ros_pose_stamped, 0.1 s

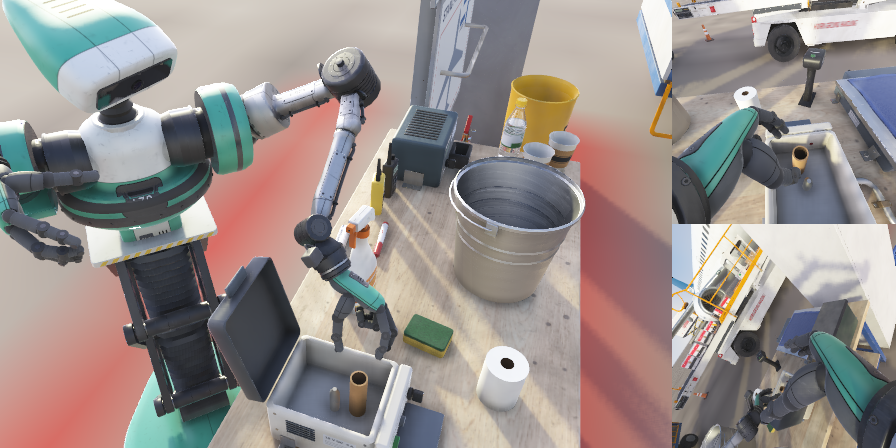R 393 -77 498, 29 93 -21, 91 -34 -24, 96, tips 15 -12 123, 21 106 124, 4 106 125, -13 107 122, -28 104 102. L 546 277 181, 44 -30 -85, -55 -83 1, 55, tips 15 -12 124, 23 -82 126, 6 -82 125, -10 -40 66, -21 -39 60. Camera 1032 5 925, -70 32 -64, 42 91 0
right_pose: {position: {x: 0.3933, y: -0.0770, z: 0.4977}, orientation: {x: -0.678, y: -0.379, z: -0.456, w: 0.433}}
right_gripper: {position: 0.0960}
right_thumb: {thumb_x: 0.0149, thumb_y: -0.0120, thumb_z: 0.1231}
right_index: {index_x: 0.0211, index_y: 0.1056, index_z: 0.1242}
right_middle: {middle_x: 0.0039, middle_y: 0.1063, middle_z: 0.1253}
right_ring: {ring_x: -0.0126, ring_y: 0.1067, ring_z: 0.1216}
right_little: {little_x: -0.0281, little_y: 0.1043, little_z: 0.1022}
left_pose: {position: {x: 0.5461, y: 0.2771, z: 0.1806}, orientation: {x: 0.920, y: -0.277, z: 0.264, w: 0.086}}
left_gripper: {position: 0.0552}
left_thumb: {thumb_x: 0.0151, thumb_y: -0.0119, thumb_z: 0.1245}
left_index: {index_x: 0.0234, index_y: -0.0821, index_z: 0.1256}
left_middle: {middle_x: 0.0062, middle_y: -0.0822, middle_z: 0.1250}
left_ring: {ring_x: -0.0097, ring_y: -0.0402, ring_z: 0.0662}
left_little: {little_x: -0.0214, little_y: -0.0387, little_z: 0.0599}

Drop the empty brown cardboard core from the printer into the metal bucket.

right_pose: {position: {x: 0.3935, y: -0.0767, z: 0.4975}, orientation: {x: -0.678, y: -0.379, z: -0.456, w: 0.433}}
left_pose: {position: {x: 0.5569, y: 0.2741, z: 0.1633}, orientation: {x: 0.915, y: -0.293, z: 0.262, w: 0.091}}
left_gripper: {position: 0.0467}
left_thumb: {thumb_x: 0.0151, thumb_y: -0.0157, thumb_z: 0.1244}
left_index: {index_x: 0.0234, index_y: -0.0771, index_z: 0.1256}
left_middle: {middle_x: 0.0062, middle_y: -0.0772, middle_z: 0.1250}
left_ring: {ring_x: -0.0098, ring_y: -0.0403, ring_z: 0.0653}
left_little: {little_x: -0.0210, little_y: -0.0387, little_z: 0.0592}
